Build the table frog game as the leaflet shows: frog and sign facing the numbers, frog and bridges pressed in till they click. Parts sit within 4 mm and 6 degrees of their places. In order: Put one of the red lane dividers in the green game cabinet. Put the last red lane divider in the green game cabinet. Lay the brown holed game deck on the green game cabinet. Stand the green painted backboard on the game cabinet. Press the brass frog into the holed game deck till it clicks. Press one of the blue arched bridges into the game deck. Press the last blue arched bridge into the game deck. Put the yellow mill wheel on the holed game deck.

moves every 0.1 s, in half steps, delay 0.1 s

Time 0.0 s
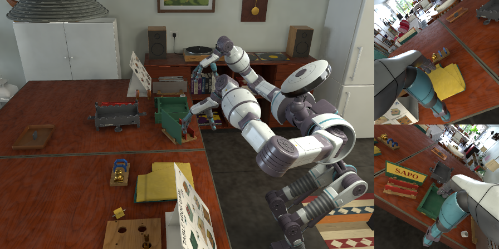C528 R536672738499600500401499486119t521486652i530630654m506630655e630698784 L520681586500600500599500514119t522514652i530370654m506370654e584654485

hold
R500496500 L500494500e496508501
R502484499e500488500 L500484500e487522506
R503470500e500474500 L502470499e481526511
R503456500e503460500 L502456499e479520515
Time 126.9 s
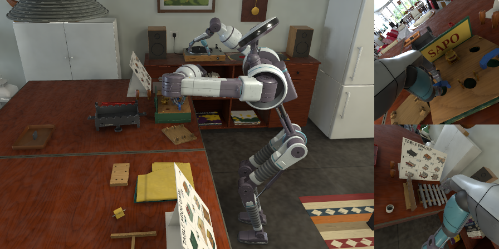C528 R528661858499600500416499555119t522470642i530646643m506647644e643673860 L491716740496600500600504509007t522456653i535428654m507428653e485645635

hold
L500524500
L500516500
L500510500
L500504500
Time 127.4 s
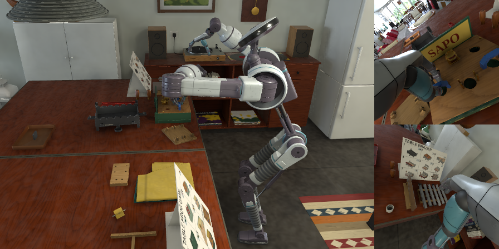C528 R528661858499600500416499555119t522470642i530646643m506647644e643673860 L491716740496600500600504509007t522456653i535429654m507429653e485645635

L500498500
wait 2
Lt505472489i497513495m500512494
Lt501490497i499505498m500504498
Lt500501500i500499500m499500500
Lm500499500
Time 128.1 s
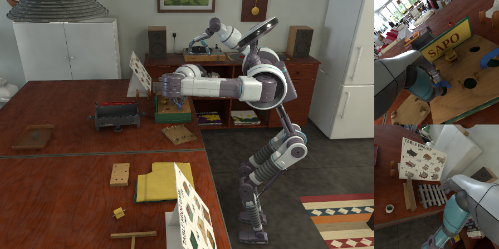C528 R527661858499600500416499555119t522470642i530646643m506647644e643673860 L491716740497600500600503509008t523457653i535428654m508428653e485645635

hold
Lt500500499i500499500m500499500
Lt500502500i500497500m500497500
Lt500507500i500493500m500492500
Lt499509500i499491500m501491500
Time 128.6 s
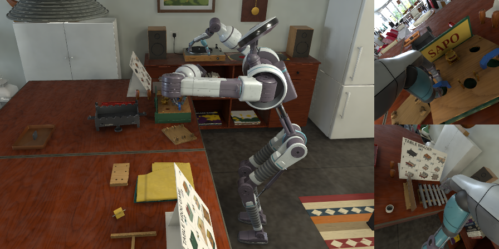C528 R527661858499600500416499555119t522470642i530646643m506647644e643673860 L491716740497600500600503509014t522460653i535425654m507426653e485645635

Lt499506500i499494500m501494501
Lt499502500m501498501
hold
L500498500t500499500
L500482500e501484502
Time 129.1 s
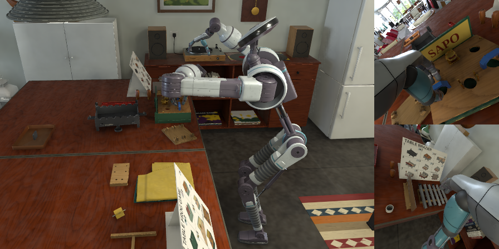C528 R527661858499600500416500555119t522470642i530646643m506647644e643673860 L491716740497600500600503509029t521467653i534418654m509417654e485645635

L500466500e502476499
L500458500e503474500
L502462499e503480500
L500476500e502484499
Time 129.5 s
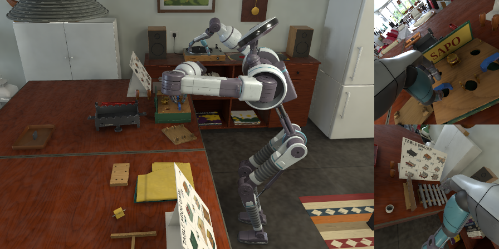C528 R527661858499600500416500555119t522470642i530646643m506647644e643673861 L491710740497600500600503509029t521466653i534418654m509418654e486641635

L500492500
hold
hold
hold
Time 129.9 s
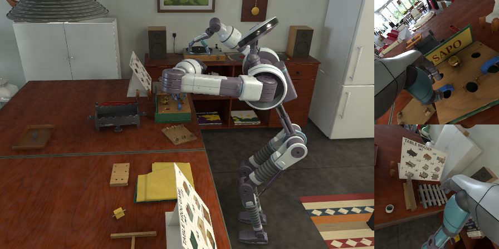C528 R527661858499600500416500555119t522470642i530646643m506647644e643673861 L491707740497600500600503509028t521466653i534418654m509418654e486639635

L497490487500496500500t500503500i500498500m500498500e503472492
L494478471500492500500t500506500i500494500m500494500e508444482
L486470446500486500500t500509500i500491500m500491500e510448460
Re500504500 L479470423499480498500t500511500i500489500m500489500e515446440
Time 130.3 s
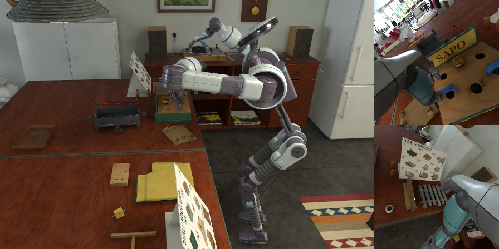C528 R527661858499600500416500555119t522470642i530646643m506647644e643673860 L491704737497600500599503513036t521470653i534414654m509414654e487634633

L471468398499474498500t500511500i500490500m500490500e522438421
L466466384500468500500t500507500e531426413
L467470375500466500500e536436403
L466470374499464498500e536458398
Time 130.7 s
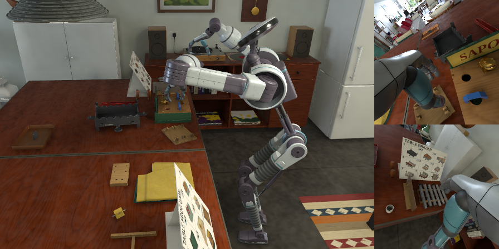C528 R527661858499600500416500555119t522470642i530646643m506647644e642673860 L486699719497600500596503529058t521481653i534403654m509403654e491622618

L466472371499464498500e542464398
L465474370497464500500e549456403
L464472372497466500500e551464403
L466474371499466498500e551488406
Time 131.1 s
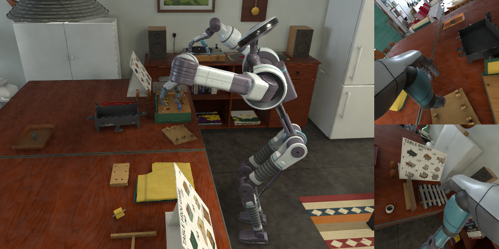C528 R527661858499600500416499555119t522470642i530646643m506647644e643673860 L478693690497600500584502554060t521482653i534402654m509402654e500613596

L466476371499464498500e551500406
L463478371497464500500e551508409
L465484370496464498500e551516415
L462486369497464500500e552522419
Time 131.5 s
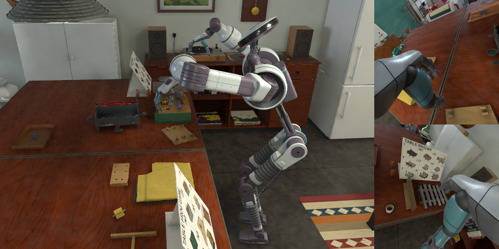C528 R527661858499600500416499555119t522470642i530646643m506647644e643673860 L472688664499600499569502573060t521482653i534402654m509402654e511612576

L463490368499464498500e554524422
L463494368497464500500e554522428
L463496368498464501500e553522436
L465500370498464501500e551526440
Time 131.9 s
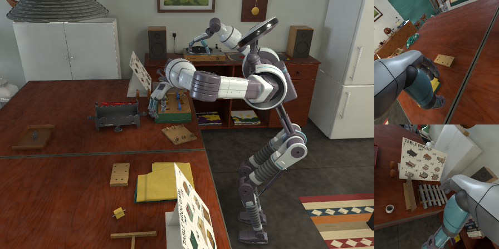C528 R527661858499600500416499555119t522470642i530646643m506647644e643673860 L466686640500600499551501586060t521482653i534402654m509402654e522617560

L465504370497464500500e547528447
L463508368497464500500e545530451
L463510368497466500500e540526461
L463514368498466501500e538530462
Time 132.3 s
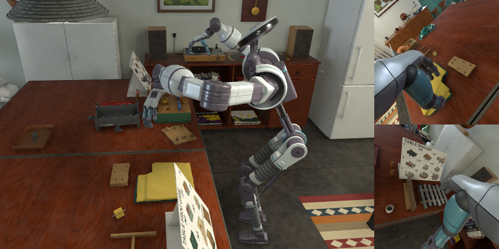C528 R527661858499600500416499555119t522470642i530646643m506647644e643673860 L458687611500600500525500597060t521482653i534402654m509402654e533622549

L465516370498464501500e532526470
L465522370498464501500e526526475
L465526370497464500500e521520482
L463526371498466501500e517516486
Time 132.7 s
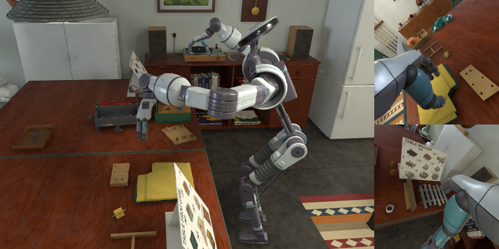C528 R527661858499600500416499555119t522470642i530646643m506647644e643673860 L452690584501600500500500600060t521482653i534402654m509402654e540628542

L464532372498466501500
L464530372498466501500
L467538373497466500500
L466536374498466501500
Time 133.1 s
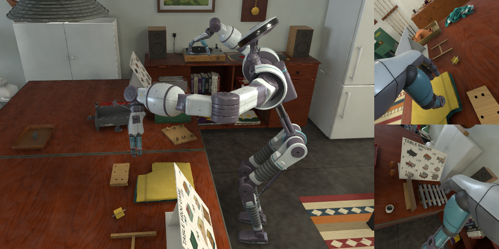C528 R527661858499600500416499555119t522470642i530646643m506647644e643673860 L445697558501600501476500597060t521482653i534402654m509402654e542632540

L464540375497466503500
L464544375497466503500e475512516
L467552378497468500500e466512524
L468558383498468501500e455518531
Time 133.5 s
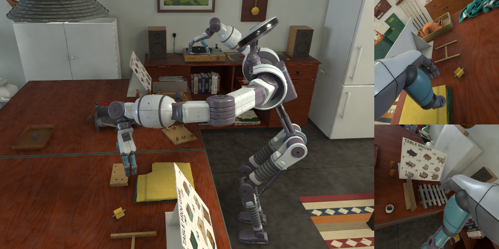C528 R527661858499600500416499555119t522470642i530646643m506647644e643673860 L439705533501600501454499589060t521482653i534402654m509402654e538636542

L470572391497470503500e448528537
L473580404497474503500
L479584429496482501500
L485578452497488503500
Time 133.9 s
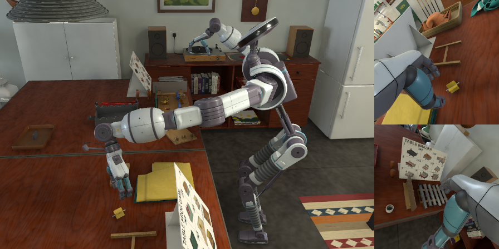C528 R527661858499600500416499555119t522470642i530646643m506647644e642673861 L433720512501600502437499578060t521482653i534402654m509402654e528641549

L491566474496494501500
L497546487
L497524500498500501500
L500508500
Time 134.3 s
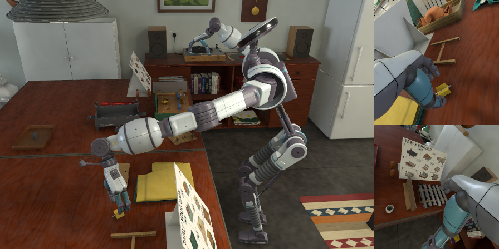C528 R527661858499600500416499555119t522470642i530646643m506647644e642673861 L432732507501600500434500575060t521482653i534402654m509402654e521649554

hold
hold
L502512499t500497500i500501500m500502500
L502524499t500494500i500505500m500505500
L502536499
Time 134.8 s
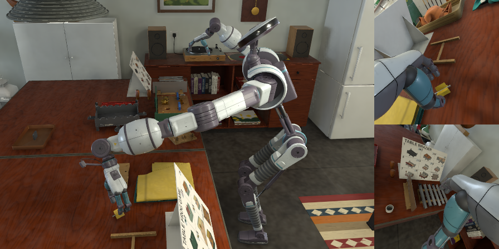C528 R527661858499600500416500555119t522470642i530646643m506647644e642673861 L432732507500600500434500575059t521482653i534402654m509402654e521650554

L500540500t500496500i500504500m500505500e492512509
L502536499t500496500i500504500m500505500
L500528500i500504500m500505500
L500516500t500497500i500504500m500505500
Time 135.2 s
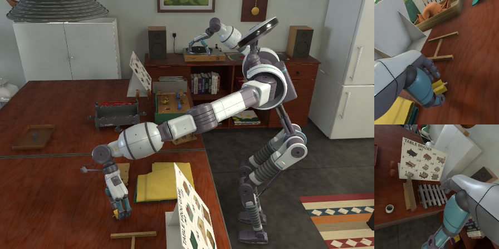C528 R527661858499600500416499555119t522470642i530646643m506647644e642673860 L432740506500600500434500575047t521476653i534408654m509409654e520653556

Lt500497500i500504500m500505500
Lt500496500i500504500m500505500
Lt500496500i500504500m500505500
Lt500496500i500504500m500505500
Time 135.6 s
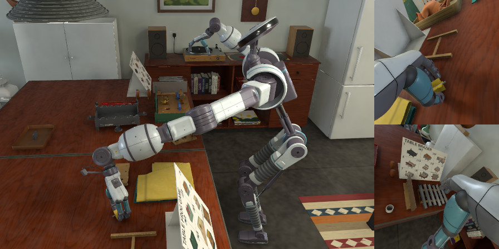C528 R527661858499600500416500555119t522470642i530646643m506647644e642673860 L432742506500600500434500575037t521472653i534413654m509415654e519654556

Lt500496500i500504500m500505500
Lt500496500i500504500m500505500
Lt500496500i500504500m500505500
Lt500496500i500504500m500505500
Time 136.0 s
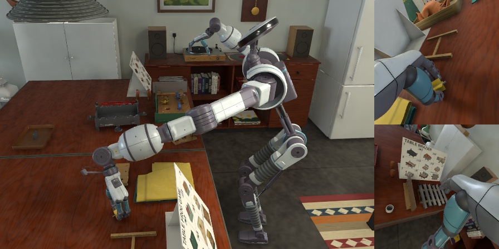C528 R527661858499600500416500555119t522470642i530646643m506647644e642673860 L432742506500600500434500575027t522467653i534418654m509422654e519654556

Lt500496500i500504500m500505500
Lt500495500i500504500m500505500
Lt500495500i500504500m500502500
Lt499495500i500504500m500499500
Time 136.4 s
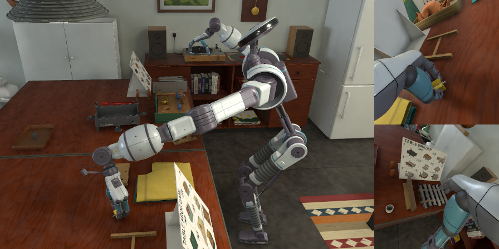C528 R527661858499600500416500555119t522470642i530646643m506647644e642673860 L432742506500600500434500575017t522462653i534423654m509427655e519654556

Lt499500500i500504501
Lt500497499i499500500m500502499
Lt501493498i499502499m500506498
L500498500t502488497i499503498m500507498
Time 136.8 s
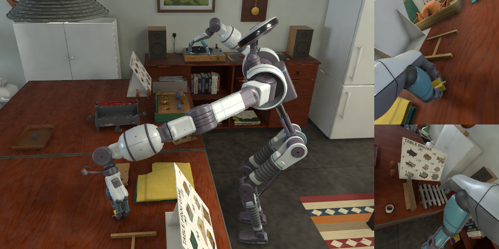C528 R527661858499600500416500555119t522470642i530646643m506647644e642673860 L432742506500600500434500575014t521461654i534426655m509427655e519654556

L500486500t502488496i500504498m500507497
L500474500t502489497i500505498m499507497
L500456500t501490497m499507497
L500448500i499505499
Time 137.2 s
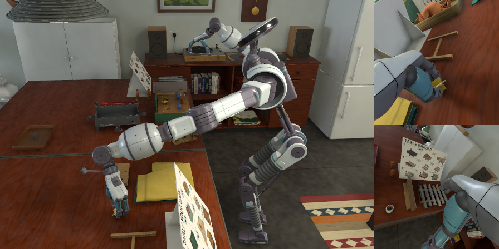C528 R527661858499600500416500555119t522470642i530646643m506647644e642673860 L432739506500600500434500575011t522458653i534426654m509428654e520652556

L500452500
L500466500
L500482500
hold
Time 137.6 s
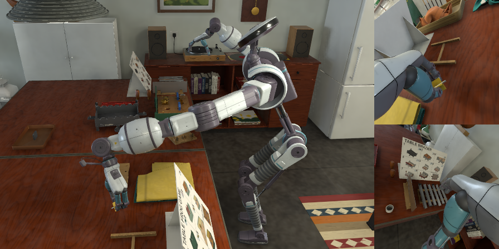C528 R527661858499600500416499555119t522470642i530646643m506647644e642673860 L432730506500600500434500575011t522458653i533426654m509428654e522649554

hold
hold
hold
L501482504
L502462509e512476492
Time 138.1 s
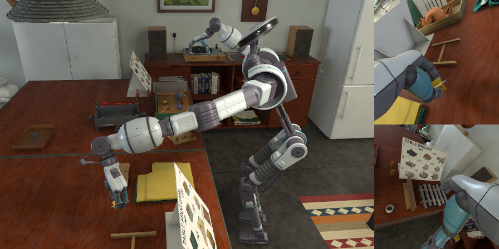C528 R527661858499600500416500555119t522470642i530646643m506647644e642673860 L432729506500600500434500575011t522458653i533426654m509428654e522648554

L505438525500506500500e523462480
L512426545499512498500e538456470
L520422572499518498500e550458460
L524424595499524498500e554462462
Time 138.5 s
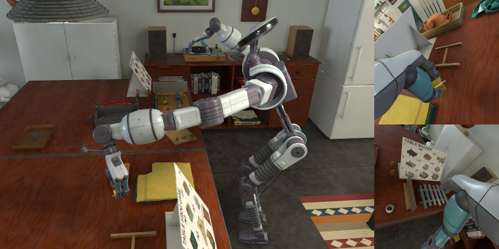C528 R527661858499600500416500555119t522470642i530646643m506647644e642673860 L434716513500600499438501578011t522458653i533426654m509428654e526642550

L528434613500528497500e548470467
L530446621500530497500e540478473
L531456626502530496500e531482481
L531460629502532496500
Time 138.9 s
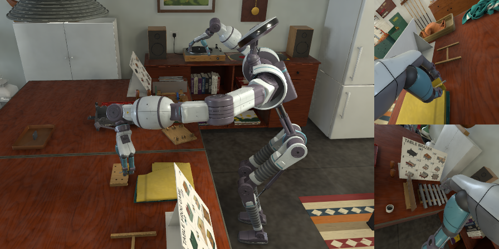C528 R527662858500600500416500555119t522470642i530646643m506647644e643673860 L439705532500600498452502588011t522458653i533426654m509428654e537635543

L533468630502532496500
L532468633500532497500e503488500
L532470633500532497500e495482507
L532472633500534497500e489476512
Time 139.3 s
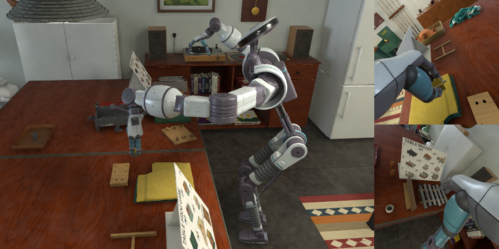C528 R527661858500600500416500555119t522470642i530646643m506647644e642673860 L446697562501600497476504597011t522458653i533426654m509429654e540633541

L534474632500534494500
L534476634499532496500
L534480634500532497500e469476529
L532482636500534497500e465474533
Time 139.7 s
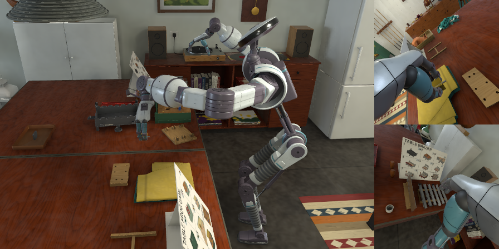C528 R527661858500600500416500555119t522470642i530646643m506647644e643673860 L452691589501600495499505600011t522458653i533426654m509429654e537629544

L534484634500534497500e460472539
L534488634500534497500e454472548
L535492636500534497500e450468556
L533494637500534497500e451448566
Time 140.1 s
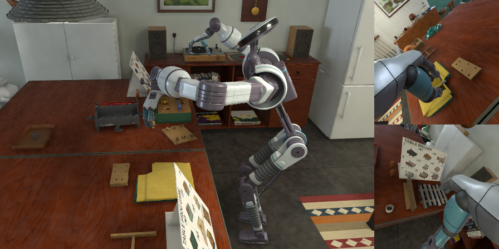C528 R527661858500600500416500555119t522470642i530646643m506647644e642673860 L459688616500600493523507597011t522458653i533426654m509429654e529623552

L533496637500534497500e449446575
L533498637499532498500e447452580
L535504636500532500500e445468584
L535508636502534499500e447476585
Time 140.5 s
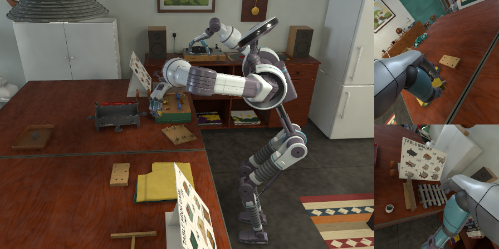C528 R527661858500600500416500555119t522470642i530646643m506647644e642673861 L465687643499600491545508589011t522458653i533426654m509429654e518613566

L535510636500534497500e449470594
L535510636499534498500e456448612
L535514636500534500500e461452615
L535518636500534500500e460474610
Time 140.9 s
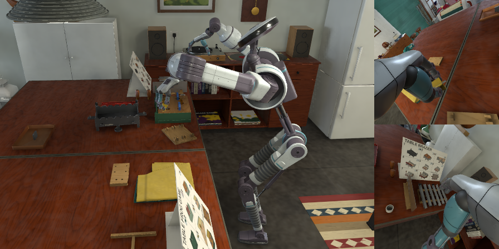C528 R527661858500600500416500555119t522470642i530646643m506647644e642673860 L472689670497599490565509576011t522458653i533426654m509429654e508606586

L534522634500534500500e459496609
L532524633500534500500e463500613
L534526632502534499500e469504611
L535526633501534502500e473508613
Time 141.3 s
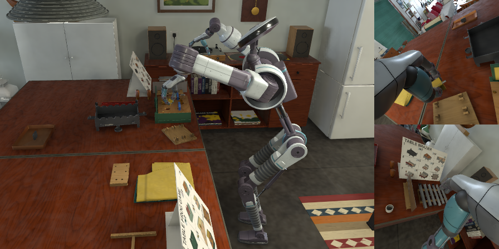C528 R527661858500600500416500555119t522470642i530646643m506647644e642673861 L478694697495599490581510558011t522458653i533426654m509429654e499602610

L535528633501532502500e477512615
L535528633501532502500e484514616
L535528633500534500500e489516613
L534532632500534500500e492522607
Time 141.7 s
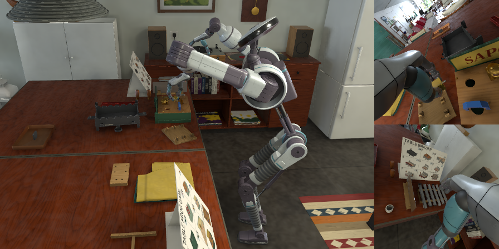C528 R527661858500600500416500555119t522470642i530646643m506647644e643673860 L485699724492599490592511538011t522458653i533426654m509429654e495604634

L533532630501534502500e491540600
L534536626501532502500
L530534612503528500500
L523532591503524500500e505526570
